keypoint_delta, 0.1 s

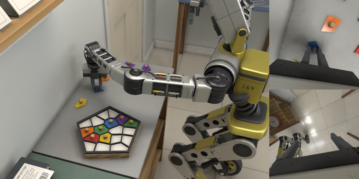R 347 749 1540, 0 100 0, 44 0 90, 110. L -182 879 1073, 0 100 0, 100 0 -1, 22. Base. Camera 901, 0 64 77, 100 0 0

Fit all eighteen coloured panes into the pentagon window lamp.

R500500500 L500500500478500500522500500
